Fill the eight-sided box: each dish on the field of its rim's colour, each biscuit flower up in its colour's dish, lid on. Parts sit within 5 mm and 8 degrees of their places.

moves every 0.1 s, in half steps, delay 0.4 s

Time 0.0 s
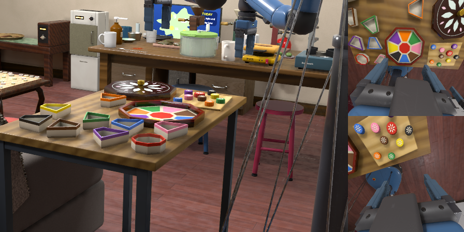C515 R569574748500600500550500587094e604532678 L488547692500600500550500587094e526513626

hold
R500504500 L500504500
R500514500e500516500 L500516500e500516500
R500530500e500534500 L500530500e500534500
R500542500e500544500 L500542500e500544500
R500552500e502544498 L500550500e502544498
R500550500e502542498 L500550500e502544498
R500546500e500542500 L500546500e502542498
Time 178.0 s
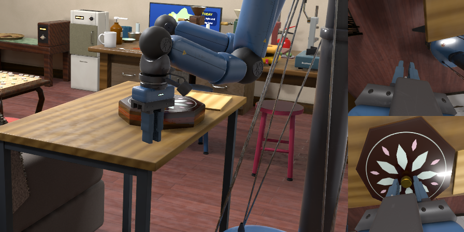C515 R495599687500600500536500593040e571556709 L491599552500600500572500570016e550559603

R600500551
R613502556
R613500556
R600500551
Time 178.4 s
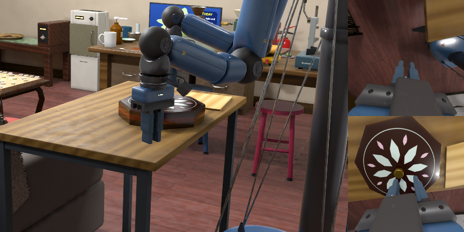C515 R509595693500600500536500593040e580559713 L491599552500600500572500570016e550559603

R583500543
R555502528
R528502515
R511500505
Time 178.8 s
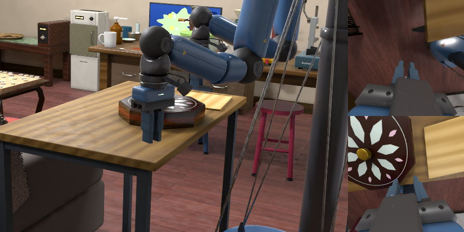C515 R532595705499600499536501593040e604560719 L492599552500600500572500570016e550559603

hold
hold
hold
hold
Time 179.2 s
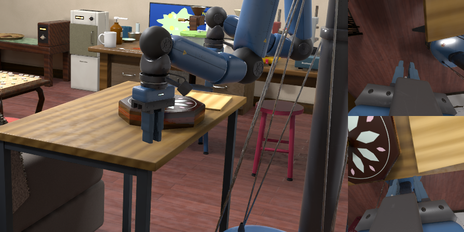C515 R537595708500600500536500593040e613559720 L491599552500600500572500570016e550559603

hold
hold
hold
hold
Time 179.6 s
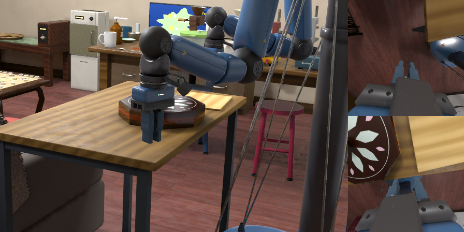C515 R537595708500600500536500593040e613559720 L491599552500600500572500570016e550559603

hold
R500500500
hold
hold
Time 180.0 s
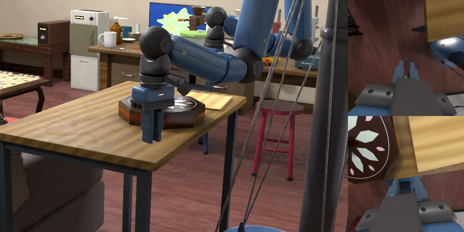C515 R537595708500600500536500593040e613559720 L491599552500600500572500570016e550559603

done
